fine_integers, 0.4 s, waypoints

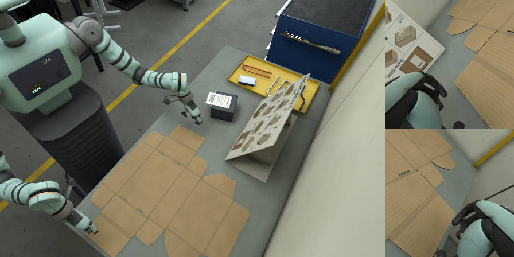R 516 -232 900, -11 -1 -99, 99 7 -11, 29, tips 13 11 91, 13 68 91, 5 36 62. L 494 347 888, -15 -2 -99, -99 -8 15, 30, tips 13 -10 91, 13 -68 91, 5 -37 62. Base. Camera 926 -173 1773, -36 45 -81, 77 64 1
51572,-23235,89968,-20907,-22367,1312,2903,1327,1062,9054,1284,6827,9147,535,3623,6250,49411,34695,88832,22215,-20497,-1545,2972,1338,-1027,9062,1284,-6839,9127,537,-3679,6238,0,0,0

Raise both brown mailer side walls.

54762,-27121,86178,-20296,-22464,1748,2886,1321,1031,9031,1321,6873,9092,537,3624,6260,48636,35358,85736,22338,-20337,-1561,2964,1314,-928,9110,1254,-6840,9117,538,-3683,6288,0,1,1
